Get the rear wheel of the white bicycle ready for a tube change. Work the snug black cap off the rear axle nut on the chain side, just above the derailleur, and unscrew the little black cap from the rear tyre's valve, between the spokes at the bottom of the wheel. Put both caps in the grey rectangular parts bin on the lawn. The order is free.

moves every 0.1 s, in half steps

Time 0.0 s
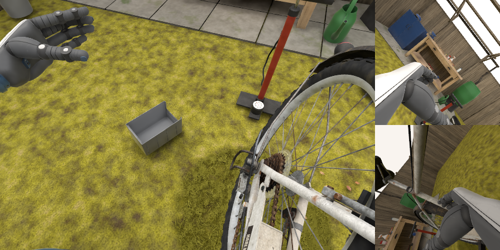C555 R515565211515496599595527486136t521485675i530648677m506649678r482650673l460647646e397587083 L438574363597500523523501403136t521515675i530352677m506351678r482350673l460353646e294573262

R499498498 L499498498
Li499500500m500502500
Li497500500m500527498r500515502l500503502
Li494500500m500562479r501559491l502532509
Li493500499m502575446r502583458l509576494
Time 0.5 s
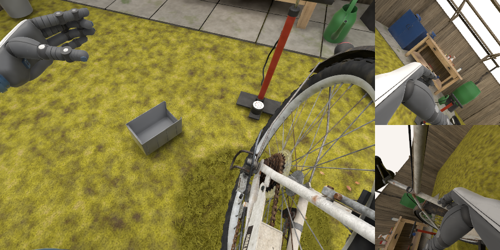C555 R515565211515496599595527486136t521485675i530648677m506649678r482650673l460647646e397587083 L438574363597500523523501403125t521516675i526351677m505386672r482377674l461364651e294573262

Lm503552440r503567425l510584453
Lm502520460r501527439l505548435
Lr501505473l502511451
Lm501501491r501500497l500500484
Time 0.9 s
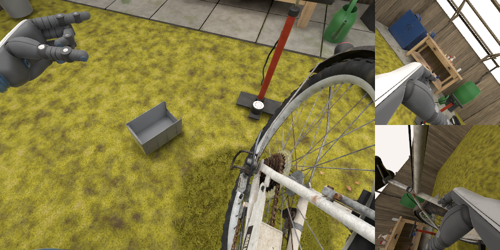C555 R515565211515496599595527486136t521485675i530648677m506649678r482650673l460647646e397587083 L438574362597500523523501403097t521516675i522357678m508438612r485443599l469445591e294573262

Li500499500r501500495l501500494
L511500495501502502500t500497501i500502500
L526504485504506503500t500493501i500506500m500500499
L550510474505512506500t500490501i500509500
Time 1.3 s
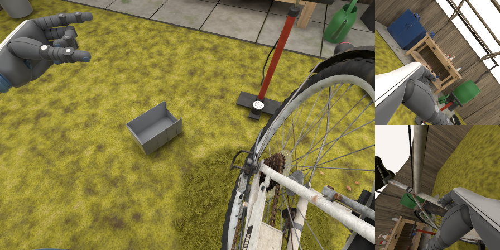C555 R515564211515496599595527486136t521485675i530648677m506649678r482650673l460647646e397587083 L440574361598501521521502402092t522512676i522360678m509438606r486443594l470445585e294573263

L568518465505516511500t500490500i500509500
L581520461507518514500t500490500i500509500
L588522456509522514500t500490500i500509500
L591522454509522514500t500490500i500510500
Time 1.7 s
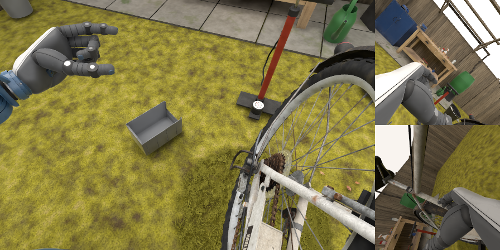C555 R515565211515496599595527486136t521485675i530648677m506649678r482650673l460647646e397587083 L454579355599507511511507401074t522500677i522371678m509438606r486443594l470445585e298574277

L593524453510524515500t500490500i500510500e533494602
L593524453508522516500t500489500i500511500e539490610
L593522453508522516500t499489500i499511500e547486613
L593522453508522516500t500489500i500511500e554482614
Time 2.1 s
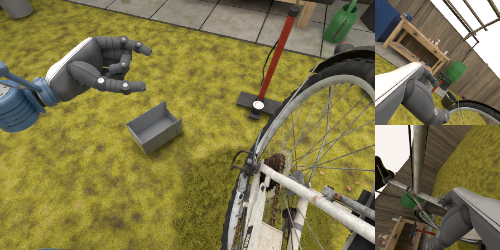C555 R515565211515496599595527486136t521485675i530648677m506649678r482650673l460647646e397587083 L473584345599515497495513401053t522486677i522385678m509438606r486443594l470445585e306574295

L595520452510524515500t500490500i500510500e563482614
L593522453509524518500t500490500i500510500e571480610
L593522453509524518500t500490500i500510500e578478607
L594522455508522516500t500490500i500511500e586476601
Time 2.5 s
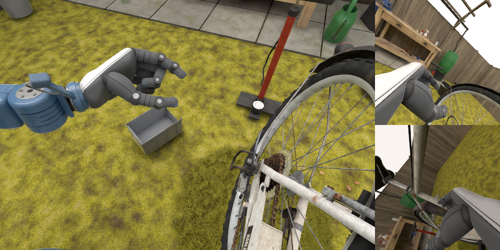C555 R515564211515496599595527486136t521485675i530648677m506649678r482650673l460647646e397587083 L494591333594527482476518404031t521472677i522400678m509438606r486443594l470445585e320572314

L596522454510522515500t500490500i500506500e593478593
L594522455510522515500t500490500i500506500e597482578
L592520456507518514500t500497499i500506499m500500499r500500499
L587520459505514511500t501485496i502520495m500500496r500500496l500499497
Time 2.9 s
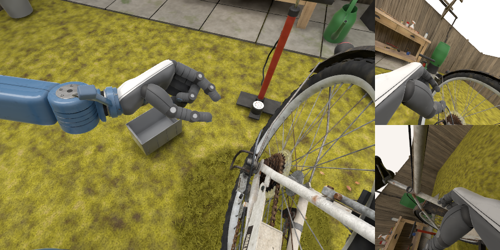C555 R515565211515496599595527486136t521485675i530648677m506649678r482650673l460647646e397587083 L513596324588537471462520410015t522460676i522409678m509438605r486443594l470445585e339571328

L583518460503510507500t500499500i500501500m499500500r500500499l500499500
L570516466503506505500t499500501m500500502r500500501l500500501
L558510472t499503501i499495501m500500502
L536506483t501487497i502513496m500500497r500500498l501500498
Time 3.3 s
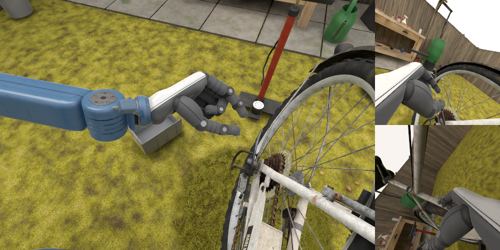C555 R515565211515496599595527486136t521485675i530648677m506649678r482650673l460647646e396587083 L528600317586540467457520412011t521457676i522412678m509438606r486443594l469445585e354573330

Lt500499501i499498501m499500500r500500501l501500500
Li499493502m500500501r500500501
L499498498l500500501
hold
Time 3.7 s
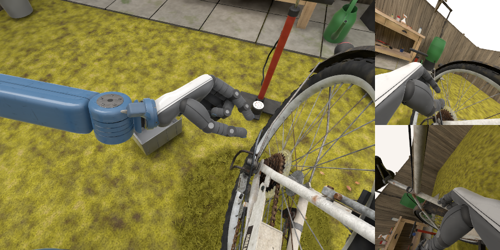C555 R515564211515496599595527486136t521485675i530648677m506649678r482650673l460647646e396587083 L530601316585540467457520412010t521456677i522411678m509438606r486443594l470445585e357574329

Lt500501500
Re504510503 L499502498e501510497
R499496498e506520504 L499512498e501518497
Re510532506 L499524498e501528497
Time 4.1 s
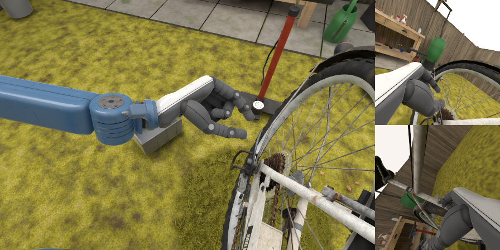C555 R515565211515496599595527486136t521485675i530648677m506649678r482650673l460647646e397589083 L530602316585541467457520412011t521456677i522411678m509438606r486443594l470445585e357576329

Re512538506 L499530498e502534499
R498498501e512544507 L499534498e500538500
Re513544509 L499534498e500538500
Re514542507 L498530501e500536500
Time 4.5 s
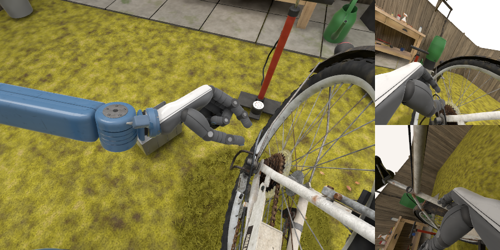C555 R515565211515496599595528486136t521485675i530648677m506649678r482650673l460647646e399597085 L530609316585540467457520412011t521456677i522411678m509438606r486443594l470445585e357583329

R499498498e513536505 L497526499e500530500
Re511526504 L499518498e501522502
hold
L500500500
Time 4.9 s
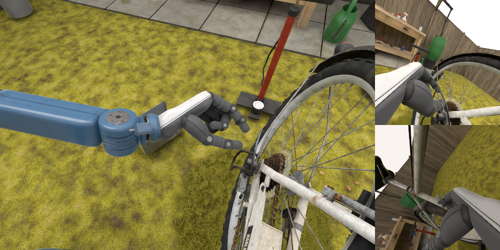C555 R515564211515496599595527486136t521485675i530648677m506649678r482650673l460647646e400602086 L530614316586540467457520412011t521456677i522411678m509438606r486443594l470445585e357587329

hold
hold
hold
hold
R485476496505496487500
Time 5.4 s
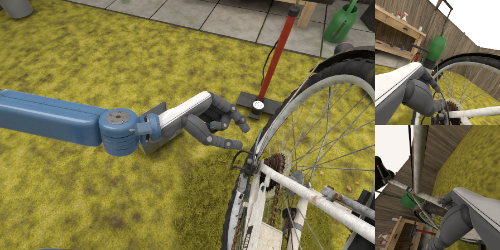C555 R515564211515496599595527486136t521485675i530648677m506649678r482650673l460647646e400602085 L530614316585540467457520412011t521456677i522411678m509438606r486443594l470445585e357587329

R473454495510492475500
R465438492513490467500
R467436491515490466500
R467434491514490464500
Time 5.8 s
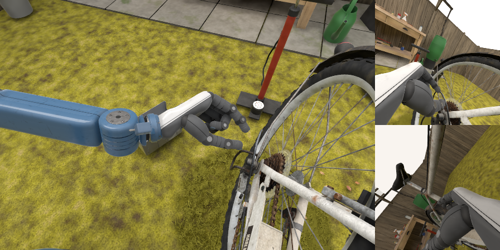C555 R510555210509488599599512492136t521484675i530649677m506649678r482650673l460647646e402597077 L530614316585540467457520412011t521456677i522411678m509438606r486443594l470445585e357587329

R465436492515488466500
R465434492517488465500
R465436492517488465500
R468438493515490466500
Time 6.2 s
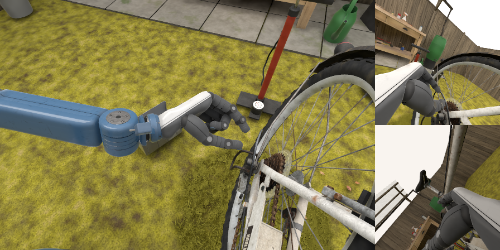C555 R503542208498478597599488500136t521484675i530649677m506649678r482650673l460647646e409592067 L530614316585540467457520412011t521456677i522411678m509438606r486443594l470445585e357587329

R471444494513490472500
R480464496509494482500
hold
hold
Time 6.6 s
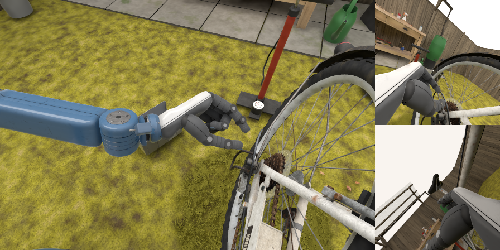C555 R498533207489472595596472503136t521484675i530649677m506649678r482650673l460647646e415589064 L530614316585540467457520412011t521456677i522411678m509438606r486443594l470445585e357587329

R500498500
hold
R499502498 L499502498
R499514498e504516500 L499514498e502518499
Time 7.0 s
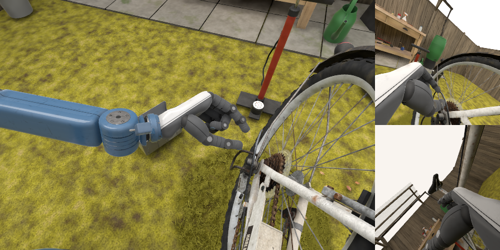C555 R498533208489472595596472503136t521484675i530649677m506649678r482650673l460647646e415589064 L530614316585540467457520412011t521456677i522411678m509438606r486443594l470445585e357587329

R499532498e504534500 L499532498e502536499
R500548500e503548501 L500548500e501550497
R497552499e500546500 L500552500e501552493
R497550499e500546500 L498548501e500548496
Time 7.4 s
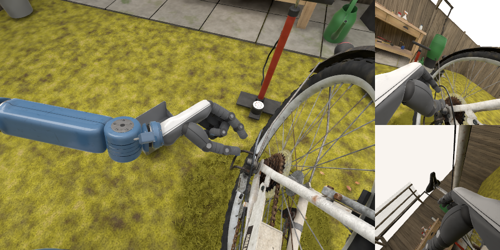C555 R498542207489472595596472503136t521484675i530649677m506649678r482650673l460647646e415597063 L530623316585541467457520412011t521456677i522411678m509438606r486443594l470445585e357596328

R497546499e503546501 L497544499e500546500
R499542498e504548503 L500540500e501544502
R499536498e505548502 L500536500e503542505
R499522498e506538504 L500520500e502530508
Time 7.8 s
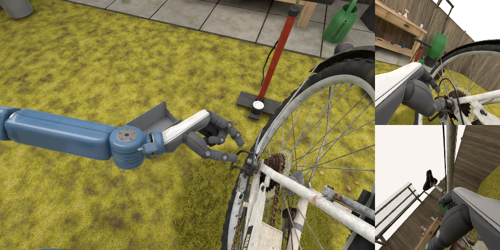C555 R498551207489472595596472503136t521484675i530649677m506649678r482650673l460647646e415606063 L530632316585540467457520412011t521456677i522411678m509438606r486443594l470445585e357605328

Re505520502
hold
hold
hold
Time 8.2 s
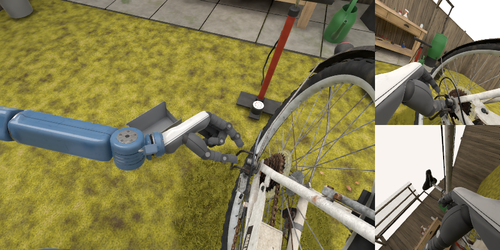C555 R498552207489472595596472503136t521484675i530649677m506649678r482650673l460647646e415609064 L530632316586540467457520412011t521456677i522411678m509438606r486443594l470445585e357606329

hold
L503506488
L509512478
L517514474
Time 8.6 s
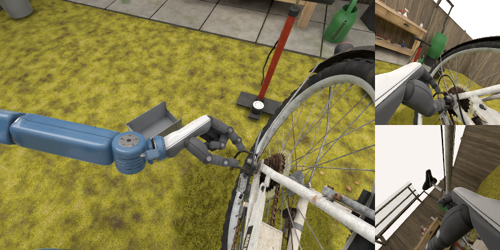C555 R498552207489472595596472503136t521484675i530649677m506649678r482650673l460647646e415609064 L531634313585540467457520412011t521456677i522411678m509438606r486443594l470445585e358608328

L522510481
L525506483
L527504487
L524506491
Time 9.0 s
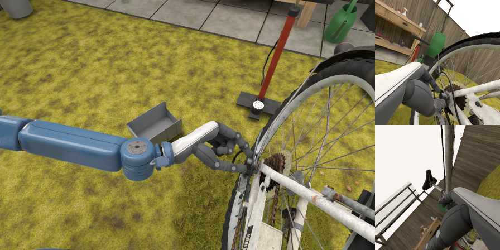C555 R498552207489472595596472503136t521484675i530649677m506649678r482650673l460647646e415609064 L536636310586540467457520412010t522456677i522412678m509438606r486443594l470445585e362611325

L520506490
R498498501 L511504495i499499500
Li499499500
Lt498501499
Li499498500
hold
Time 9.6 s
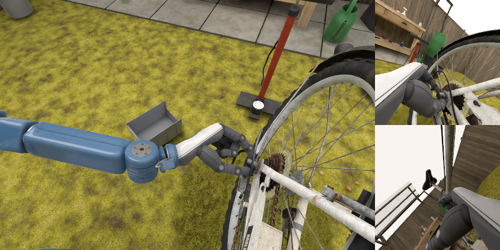C555 R498552207489472595596472503136t521484675i530649677m506649678r482650673l460647646e415609064 L539636309585540467457520412011t522457676i522411678m509438606r486443594l470445585e365612324

Lt499496500i500503500
Lt499497500
Lt499496500i500504500
Lt498496500i500504500
Li500499500
Lt498494500i500499500
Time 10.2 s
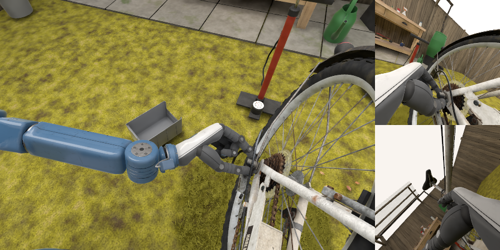C555 R498552208489472595596472503136t521484675i530649677m506649678r482650673l460647646e415609064 L538636309585540467457520412008t523456677i522414678m509438606r486443594l470445585e365611324

Lt498493500
Lt498493499
Lt498492499
Lt498489497i501509498m500500499r500500499
Lt500474490i504524491m500500496r500500496l500499497
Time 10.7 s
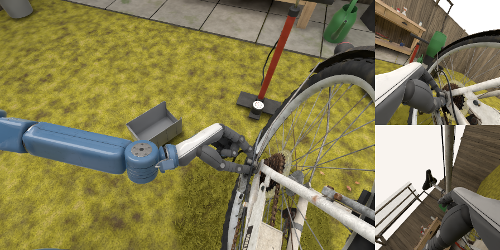C555 R498552207489472595596472503136t521484675i530649677m506649678r482650673l460647646e415609064 L538636309585540467457520412004t524451678i522414678m509438605r486443594l470445585e365611324

Lt502460482i507537483m500501495l501499496
Lt503457480i508540481m500500495r500500496l501499496
Lm500500495r500500496l501499496
Lm500500496r500500496
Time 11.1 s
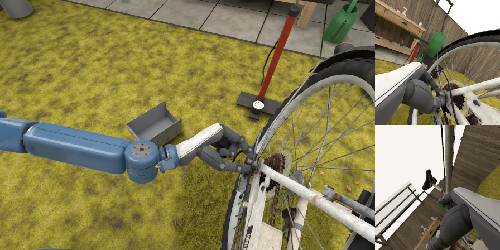C555 R498552207489472595596472503136t521484675i530649677m506649678r482650673l460647646e415609064 L538637309585540467457520412001t524450677i522416678m509438599r486443588l470443579e365612324

Lm500500496r500499496l500499497
Lm500500496r500499496l500499497
Lm500500496r500499496l500499497
Lm500500496r499499496l500499497
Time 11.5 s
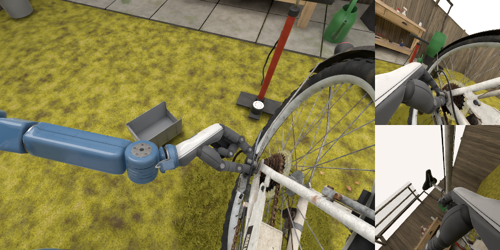C555 R498552207489472595596472503136t521484675i530649677m506649678r482650673l460647646e415609064 L538637309585540467457520412001t524449677i522416678m509437595r486442584l469442576e365612324

L494496505m500500496l500499497
L465490515m500499497r499498498
L437482526e438478519
L441482524
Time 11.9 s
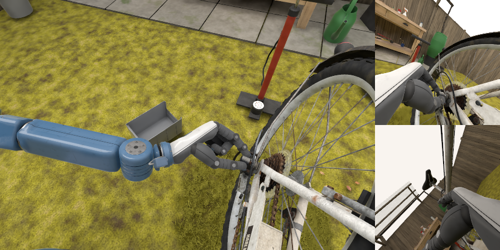C555 R498552208489472595596472503136t521484675i530649677m506649678r482650673l460647646e415609064 L533635312586541468457520412001t525449677i522416678m510437590r485440580l469441573e359609326

R497498499 Lm500499499r500498499
L497498499
L499498498t501461483i507537483
Lt501468487i506531487m500500498r500499498l500499499
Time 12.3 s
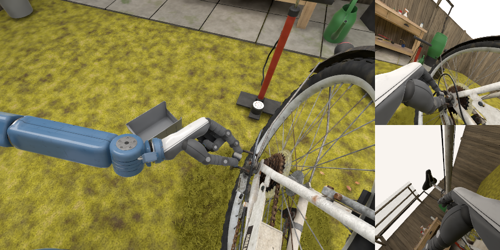C555 R498552207489472595596472503136t521484675i530649677m506649678r482650673l460647646e415609064 L530635313585541467457520412002t525449677i522416678m510436589r486439579l469441572e356608327

L490494503t500475491i504524491m500499496r500499497l500499497
L474490510t500482494i499518494r499499497
L468490513t504490497i494510496r499498498l500499498
L479492508t505491498i499508498m500500501r499499500l500500501
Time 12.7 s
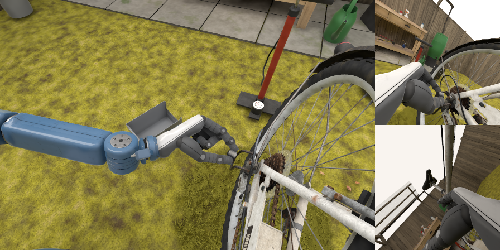C555 R498552208489472595596472503136t521484675i530649677m506649678r482650673l460647646e415609064 L525633314585541468457520412003t521449677i523414678m510435585r485438577l468439569e352606328

Li501509497m500501502r500500501
Lt501493498i501507498m500501503r500501502l501501502
Lt500494498m500501503r500501502l502501502
R499498498 Li501507498m499501503r500501503l502502503
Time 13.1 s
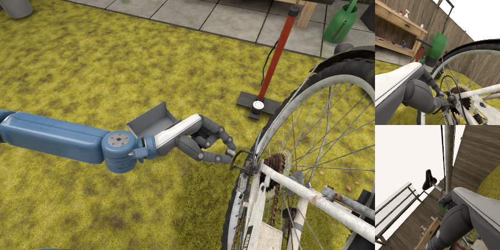C555 R498552208489472595596472503136t521484675i530649677m506649678r482650673l460647646e415609064 L525633314585540467457520412004t524450677i522414678m510436588r485439579l468440571e352606328

Lt500495498i501506498m499501503
Lm500501503r500501502l501501502
L497496499t500495499m500500503r500501502l501500502
hold
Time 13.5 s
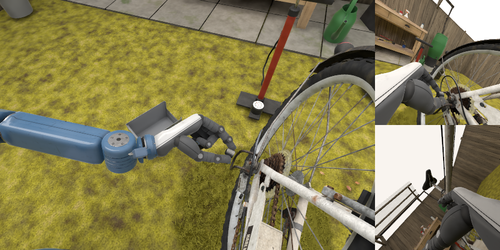C555 R498552207489472595596472503136t521484675i530649677m506649678r482650673l460647646e415608064 L525633314585540467457520412003t524450676i522414678m509437591r486440582l469442574e352606328

Lm500500502l501500501
Li500505499r500500501l501501501
hold
L498496501
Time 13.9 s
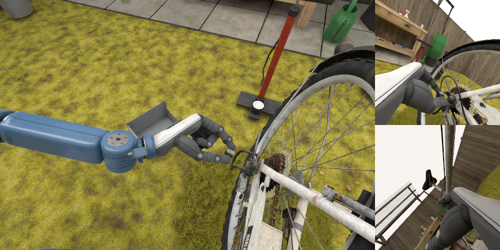C555 R498552207489472595596472503136t521484675i530649677m506649678r482650673l460647646e415608064 L525633314585540467457520412003t524450677i522413678m509438593r486440584l470443576e351606328

L481494507
L461490516
L440492531504500503500
L431496546507498505500
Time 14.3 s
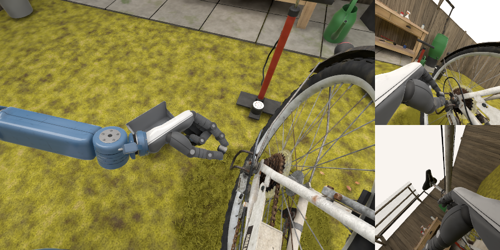C555 R498552207489472595596472503136t521484675i530649677m506649678r482650673l460647646e415608063 L520632317585541468457520412003t524450677i522413678m509438593r486440584l470443576e345602331

L428510563511498510500t500494498i501508498e441446535
L435524573518498514500t500493498m500499499r500500498l500499499e454442538
L445536580522496518500t500492498i501509498m500499498r500499497l500499498e469442542
L453542582526496521500t501490497i502510497m500499497r500499497l500499498e482444542
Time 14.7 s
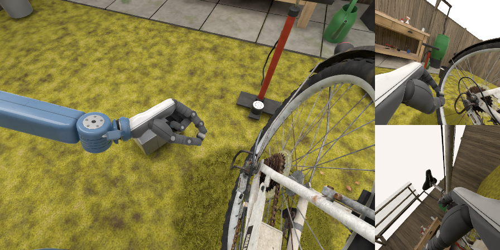C555 R498552207489472595596472503136t521484675i530649677m506649678r482650673l460647646e415608063 L506636330582550473457525414003t524450677i522414678m509437593r486440583l469442575e335590339

L456546583526494523500i502511497r500499497l500499498e490448538
L456544583526494523500t500491497i501509497m500500498e492450535
L455544582526494523500t500490497i501510497
L456546583526496523500t500491498i501509498
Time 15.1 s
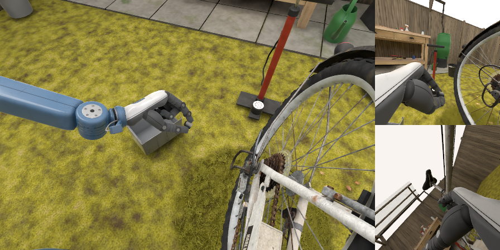C555 R498552208489472595596472503136t521484675i530649677m506649678r482650673l460647646e415608064 L495647349573567488455535418003t524450677i522414678m510436590r486439580l469441573e333581345

L456546583526496523500t500492498i501508498
L457546582526494523500t500493498i501507498
L457546581526494523500t500492498i501508498
L457546581526494523500t500491497i501509497
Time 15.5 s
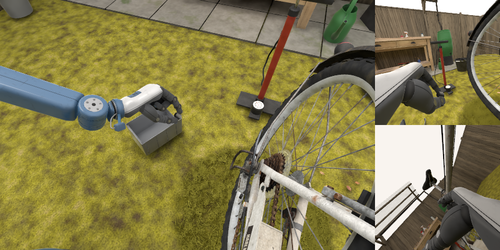C555 R498552208489472595596472503136t521484675i530649677m506649678r482650673l460647646e415608064 L486658367562578503451542423003t524450677i522414678m510437589r486439580l469441573e334574350

L457544581526494523500t501490497i502510497
L457546581526494523500t501489497e507502501
L457548581526494523500e508508498
L457548581526494521500i501510497
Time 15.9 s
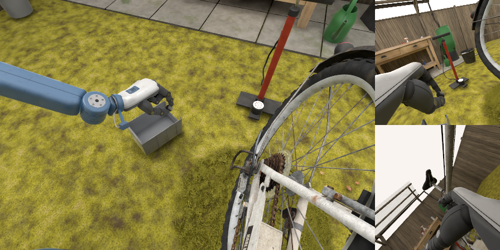C555 R498552208489472595596472503136t521484675i530649677m506649678r482650673l460647646e415608063 L477668384549585519447547430003t524450677i523414678m510437589r486439580l469441573e335573351

L459552577526494521500
L460558574524496522500
L468572562518496520500
L474582552513496518500
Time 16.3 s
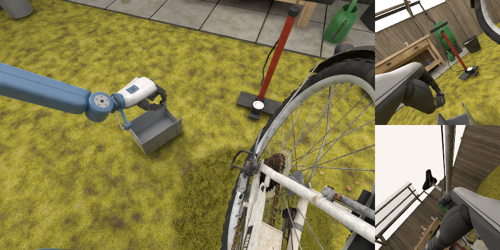C555 R498552208489472595596472503136t521484675i530649677m506649678r482650673l460647646e415608064 L468681400536587534441549436003t524450677i522414678m510437589r486439580l469441573e338578349

L485594529505496515500
L493592517501498511500
L499580503496498506500
L499560498495498504500
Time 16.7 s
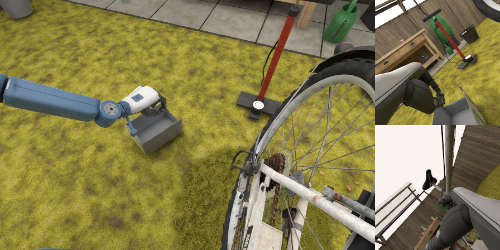C555 R498552208489472595596472503136t521484675i530649677m506649678r482650673l460647646e415608063 L466698405529589535438545436003t524450677i522414678m510437589r486439580l469441573e345588344

L503530496
L500510496
hold
L499496498t500493498i501507498
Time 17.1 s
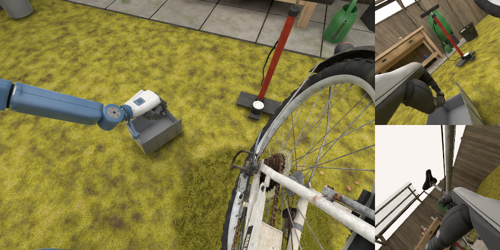C555 R498552208489472595596472503136t521484675i530649677m506649678r482650673l460647646e415608063 L466704405527590534438543435003t524450677i522414678m510437589r486439580l469441573e347591342

Lt500495499i501505499m500500501r499500501l501500501
L499508498497500504500m500500503r500501502l501501502
L500528496493498508500m500501504r500501503l501501503
L500554496485498514500
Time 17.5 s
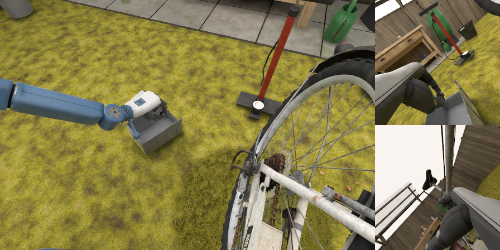C555 R498552208489472595596472503136t521484675i530649677m506649678r482650673l460647646e415608064 L465706404526591533437542434003t524450677i522413679m510437591r486440582l469442574e349591342

L502574499480498518500t500494498i501507498
L503586501480498518500t500493498i501508498l501500500
L503590501485498514500t500492497i501509497m499499498r500500498l501500499
L500586500491498509500t500491497i501510497r500499497l500499498
